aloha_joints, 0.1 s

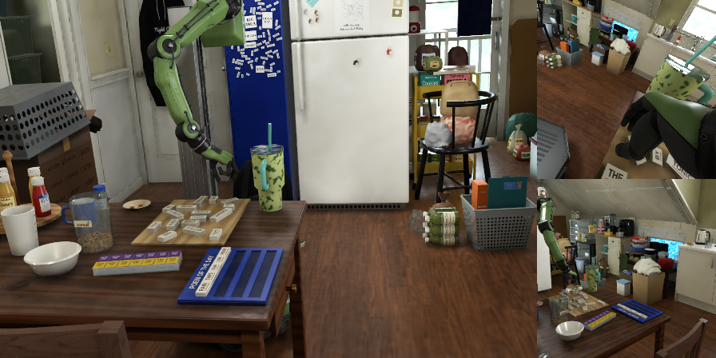R joints -60 45 73 27 56, 46 -438 91, 0 22 -98, 100 -9 -2, 31, tips 15 24 125, 24 70 125, 6 69 126, -10 40 66. Torso joints 902. Base. Camera 283 -2401 653, -4 96 -28, 100 2 -7
[-1.044, 0.778, 1.276, 0.468, 0.974, 0.32, 0.015, 0.024, 0.125, 0.024, 0.070, 0.125, 0.006, 0.069, 0.126, -0.010, 0.040, 0.066, 0.902, 0.000, 0.000, 0.000]

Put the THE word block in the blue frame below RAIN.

[-1.023, 0.742, 1.158, 0.500, 0.865, 0.31, 0.015, 0.024, 0.125, 0.024, 0.069, 0.125, 0.006, 0.069, 0.126, -0.010, 0.040, 0.065, 0.902, 0.000, 0.000, 0.000]
